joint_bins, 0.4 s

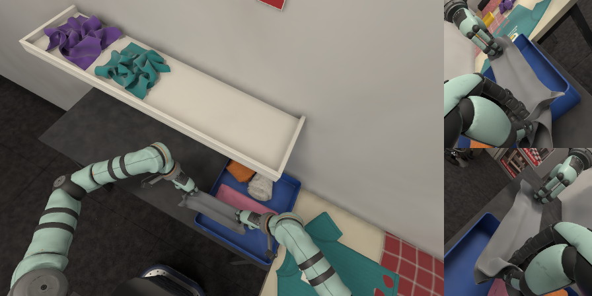R joints 84 66 -73 105 130 -59 -21, 482 -114 951, 0 4 -100, 10 99 4, 0, tips 13 35 103, 16 48 105, 3 48 104. L joints 58 48 -31 104 118 -95 -1, 483 108 952, 1 -3 -100, -10 99 -3, 0, tips 14 -37 102, 18 -47 105, 4 -47 104. Torso joints 215. Base. Camera 282 -28 1776, 45 11 -89, 45 -88 12

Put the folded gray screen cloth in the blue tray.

128 129 128 129 128 128 128 0 128 128 128 128 128 128 128 128 128 128 128 128 129 128 128 129 0 128 128 128 128 128 128 128 128 128 128 127 118 128
